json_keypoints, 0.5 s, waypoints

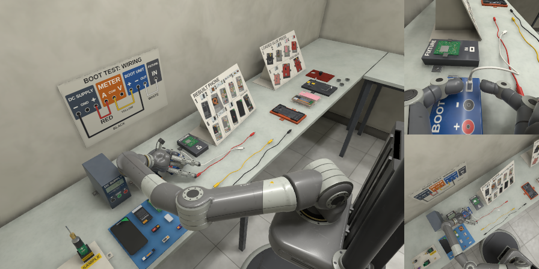R 669 -73 875, -23 -85 -48, -96 26 1, 26, tips 0 -25 158, 30 124 158, 0 23 160, -30 124 157. Base. Camera 83 592 1721, 43 -64 -63, -85 -52 -6
{"arm": {"points": [696.7, 28.5, 932.8, 690.6, -79.1, 875.3, 646.6, -67.0, 875.5], "thumb": [0.0, -25.4, 157.6], "index": [30.3, 123.6, 157.7], "middle": [0.0, 23.5, 159.7], "ring": [-30.3, 124.0, 157.4]}, "base": [0.0, 0.0, 0.000]}

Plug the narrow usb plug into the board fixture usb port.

{"arm": {"points": [705.4, 58.8, 970.5, 699.3, -48.8, 913.1, 655.3, -36.8, 913.3], "thumb": [0.0, -25.8, 158.1], "index": [30.3, 124.2, 157.0], "middle": [0.0, 24.5, 159.6], "ring": [-30.3, 124.6, 157.1]}, "base": [0.2, 0.0, 0.000]}
